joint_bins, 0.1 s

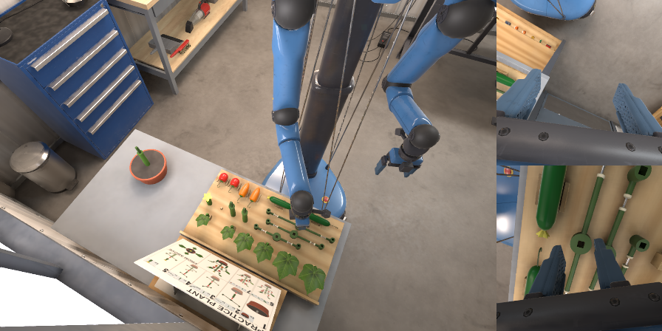R joints -14 5 77 8 -81 97, 444 -89 70, -2 14 -99, 99 11 0, 39. L joints 0 -24 136 0 -112 0, 274 216 244, 0 0 -100, 0 100 0, 94. Torso joints 845. Base. Camera 813 -245 1158, -49 -7 -87, -11 99 -2

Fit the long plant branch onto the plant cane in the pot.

128 129 125 128 130 128 106 128 128 128 128 128 128 255 128 128 128 128
